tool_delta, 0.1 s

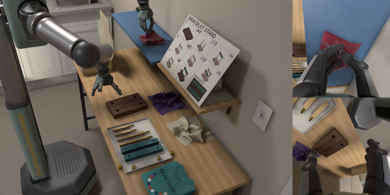R -188 907 1207, 3 97 25, -99 0 10, 126, tips 0 -76 145, 23 74 147, 0 74 147, -23 74 147. L 42 720 1630, 21 97 9, 82 -23 53, 0, tips 0 7 146, 23 -2 146, 0 -11 149, -23 -1 146. Base. Camera 1113, 2 61 79, 100 -3 0

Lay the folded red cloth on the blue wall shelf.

R500500500t500500500i500499500m500500500r500500500 L499496496499500500499t500488494i500501499m500510496r500502499 B500500500
